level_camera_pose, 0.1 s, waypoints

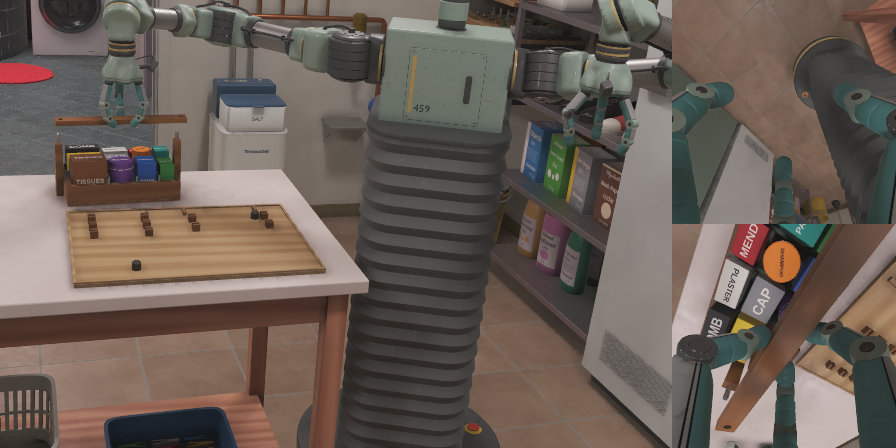R -448 581 2018, 0 100 0, 37 0 -93, 34, tips 0 -21 146, 23 15 148, -23 15 148. L 523 434 1618, 0 100 0, -98 0 -22, 92, tips 0 53 146, 47 -27 147, -46 -27 147. Base. Camera 1648, 3 37 93, 100 -8 0
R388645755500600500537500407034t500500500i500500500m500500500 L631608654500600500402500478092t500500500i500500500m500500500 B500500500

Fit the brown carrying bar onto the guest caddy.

R386647757500600500537500407019t500509497i496494498m505495498 L631608654500600500403500478092t500499501
